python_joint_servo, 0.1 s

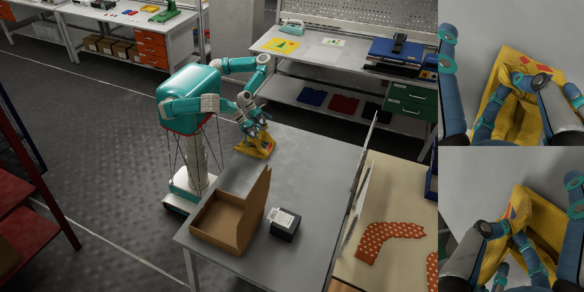R joints 117 33 -111 116 -123 63 136, 484 -52 937, 67 3 -74, -72 25 -64, 0, tips 0 -4 123, 75 0 122, 0 9 121, -75 0 122. L joints 99 42 -93 122 -130 78 95, 477 87 933, 66 -3 -75, 72 -25 65, 0, tips 0 6 123, 76 0 122, 0 -7 120, -75 0 122. Torso joints 393. Base. Camera 1017 -1387 2131, -38 65 -66, 87 49 -3
right.servo_j([2.048, 0.574, -1.929, 2.028, -2.146, 1.101, 2.372])
right.gripper.move(0.000)
right.move_thumb(0.000, -0.004, 0.123)
right.move_index(0.075, 0.000, 0.122)
right.move_middle(0.000, 0.009, 0.121)
right.move_ring(-0.075, 0.000, 0.122)
left.servo_j([1.721, 0.739, -1.623, 2.128, -2.270, 1.369, 1.655])
left.gripper.move(0.000)
left.move_thumb(0.000, 0.006, 0.123)
left.move_index(0.076, 0.000, 0.122)
left.move_middle(0.000, -0.007, 0.120)
left.move_ring(-0.075, 0.000, 0.122)
torso.move(0.393)
base.move(0.000, 0.000, 0.000)

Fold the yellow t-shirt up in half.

right.servo_j([2.047, 0.574, -1.930, 2.025, -2.146, 1.100, 2.370])
right.move_thumb(0.000, 0.026, 0.094)
right.move_index(0.076, 0.000, 0.122)
right.move_middle(0.000, -0.029, 0.082)
left.servo_j([1.720, 0.740, -1.623, 2.125, -2.269, 1.367, 1.653])
left.move_thumb(0.000, -0.025, 0.095)
left.move_middle(0.000, 0.028, 0.084)
base.move(-0.006, 0.000, 0.000)
